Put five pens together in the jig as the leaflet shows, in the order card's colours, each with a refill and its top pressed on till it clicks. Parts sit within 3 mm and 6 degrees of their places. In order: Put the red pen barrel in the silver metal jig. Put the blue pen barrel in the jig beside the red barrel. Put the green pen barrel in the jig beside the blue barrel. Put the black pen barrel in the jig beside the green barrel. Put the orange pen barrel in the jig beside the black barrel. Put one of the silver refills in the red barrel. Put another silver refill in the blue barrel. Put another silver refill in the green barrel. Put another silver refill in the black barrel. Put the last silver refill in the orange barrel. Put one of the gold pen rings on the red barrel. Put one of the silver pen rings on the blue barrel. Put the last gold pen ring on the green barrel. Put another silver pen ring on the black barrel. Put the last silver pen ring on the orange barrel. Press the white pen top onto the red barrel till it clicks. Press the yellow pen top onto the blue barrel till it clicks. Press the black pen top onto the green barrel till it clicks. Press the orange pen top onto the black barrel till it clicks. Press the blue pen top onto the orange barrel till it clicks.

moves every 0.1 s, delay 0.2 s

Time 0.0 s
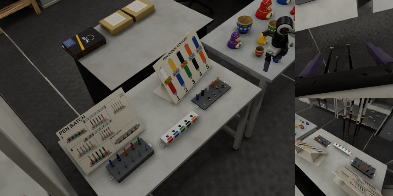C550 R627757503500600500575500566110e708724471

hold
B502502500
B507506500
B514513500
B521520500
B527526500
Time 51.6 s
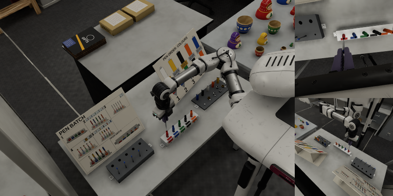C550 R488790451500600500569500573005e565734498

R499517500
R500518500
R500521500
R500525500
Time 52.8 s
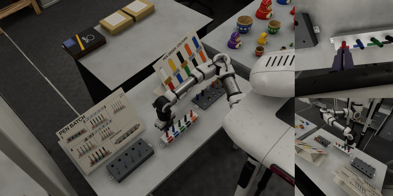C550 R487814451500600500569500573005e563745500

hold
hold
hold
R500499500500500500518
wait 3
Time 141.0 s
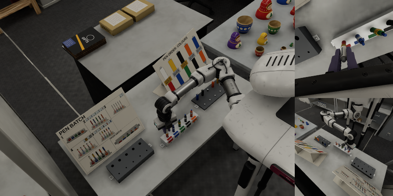C550 R488814450499600500588500548015e563752500

R500502500
R500496500
R500498500
R500501500
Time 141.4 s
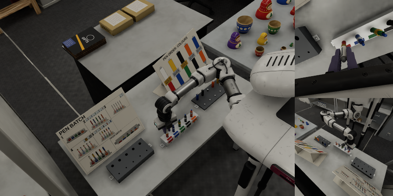C550 R488814450499600500588501548015e563751500

R500503500
hold
hold
R500501500500500500516
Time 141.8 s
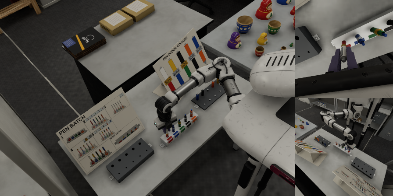C550 R488814450500600500588501548015e563752500

hold
hold
hold
hold
hold
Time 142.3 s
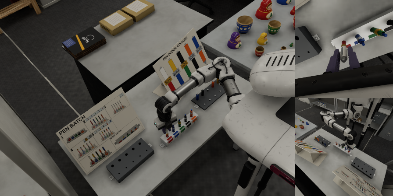C550 R488815450500600499588501548031e563752500

R500495500
R500486500e501495500
R501473502e501490499
R504461504
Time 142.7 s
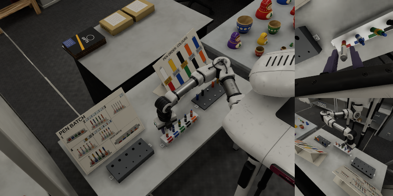C550 R488812450499600499588501548031e564751500

R510457511
R519461521
R528470531
R534481537
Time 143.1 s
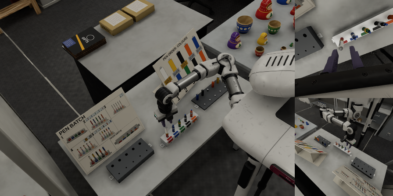C550 R491796455499600500588501548031e570744500

R536491540
R537498542
R537501542
R537502542
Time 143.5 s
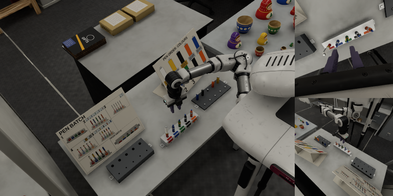C550 R507791474499600499588501548031e592744499

R537502542e544493483
R537502542e541488481
R538501541501500499500e537497482
R537502541
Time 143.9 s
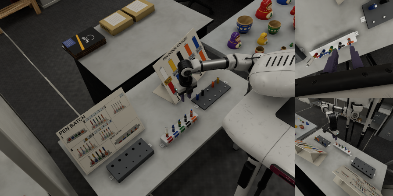C550 R522791492499600499588501548031e611743493

R537502542
R537502542
R537502541
R537502541
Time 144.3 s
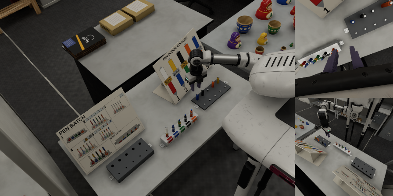C550 R535792508499600500588501548031e623746487

R537502542500500499500
R537502542
R537504541
R537506541
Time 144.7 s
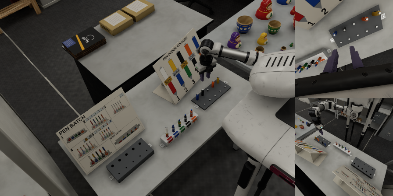C550 R550793525500600500588500548031e629748483

R535511540
R533519538
R529530533
R523540527
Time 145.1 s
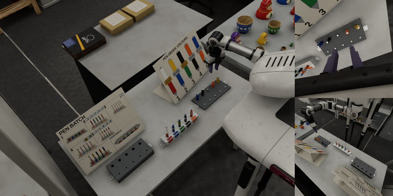C550 R566799544500600499588500548031e630750482

R516549519
R509553512
R504552506
R501546502
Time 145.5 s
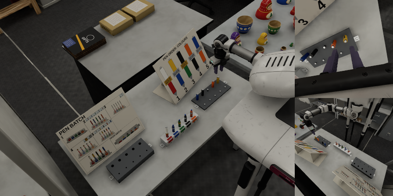C550 R572819551500600500588500548031e630759482

R499537500
R499527500
R500516500
R500507500
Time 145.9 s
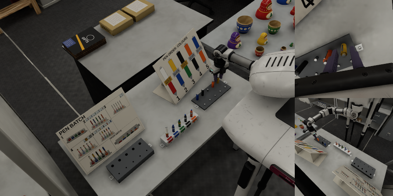C550 R572833552500600500588500548031e629767482

hold
hold
hold
R500500500500500500470
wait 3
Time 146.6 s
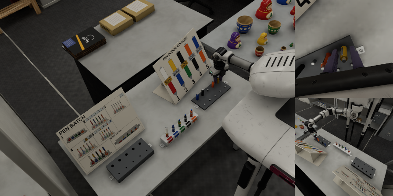C550 R572834552500600500588500548031e629767482

hold
hold
R500495500
R500486500e501498499
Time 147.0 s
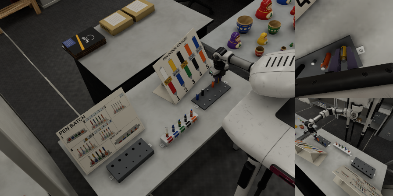C550 R572834552500600500588500548015e629767482

R499474499e502492499
R497463497
R491457490
R484457481
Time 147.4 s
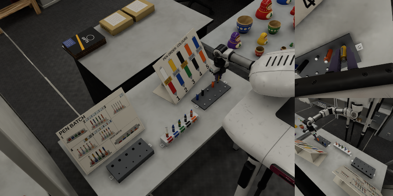C550 R572825551500600500588500548015e630764481

R476465472
R470476465
R465486460
R463492458
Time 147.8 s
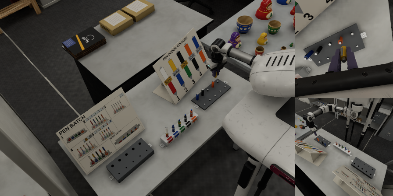C550 R563810540501600501588499548015e631756481

R463493458
R464493458e493500506
R464494458e489500509
R463494458e486500512
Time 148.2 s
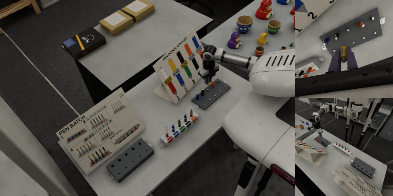C550 R549806522500600501588499548015e629755482

R463493459
R463494458
R463494458
R463494458
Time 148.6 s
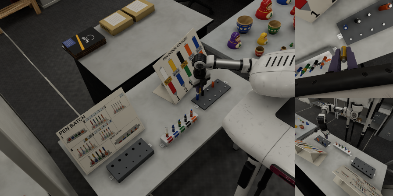C550 R532804502501600500588499548015e622754488

R464493458
R464493458
R463494458
R463495458
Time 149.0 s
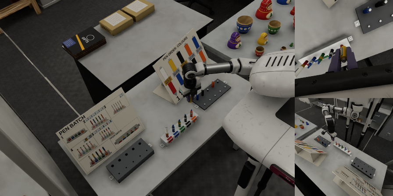C550 R519801486501600500588499548015e609751494

R464496458
R464499458500500501500
R467504462e454502509
R473510469
